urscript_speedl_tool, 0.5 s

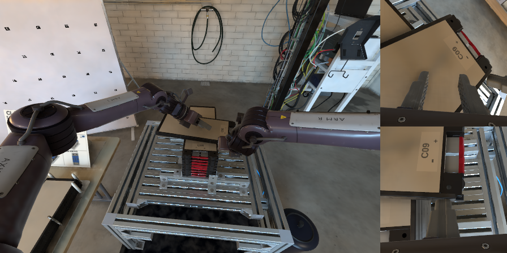R 158 502 439, 5 79 61, 100 0 -8, 0. L 65 476 530, 75 65 11, 48 -41 -78, 40. Base. Camera 722, 0 67 74, 100 0 0

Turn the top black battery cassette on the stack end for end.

speedl(in_tool([0.125, 0.055, 0.097, 0.00, 0.00, 0.00]), a=5) # right
rq_move(252) # right
speedl(in_tool([0.000, 0.000, 0.001, 0.00, 0.00, 0.00]), a=5) # left
rq_move(160) # left
set_base([0.000, 0.000, 0.000])
